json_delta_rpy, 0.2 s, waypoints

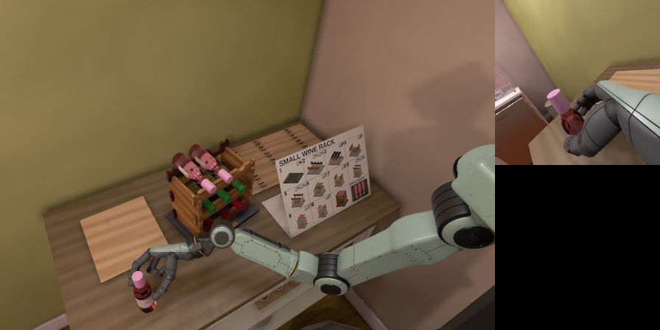R 291 692 100, -60 62 -50, 72 70 0, 60, tips 19 17 148, 31 96 150, 8 96 150, -13 48 80. Base. Camera -182 585 1012, 68 -24 -70, -28 -96 6

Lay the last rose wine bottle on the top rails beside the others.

{"arm": {"position": {"x": 0.2, "y": -0.2, "z": 0.2}, "grip": 0.44, "thumb": {"thumb_x": 0.0, "thumb_y": 7.0, "thumb_z": 0.0}, "index": {"index_x": 0.0, "index_y": -5.0, "index_z": 0.0}, "middle": {"middle_x": 0.0, "middle_y": -5.0, "middle_z": 0.0}, "ring": {"ring_x": 0.0, "ring_y": 0.0, "ring_z": 0.1}}, "base": {"forward": 0.1, "left": 0.0, "turn_left": 0.0}}
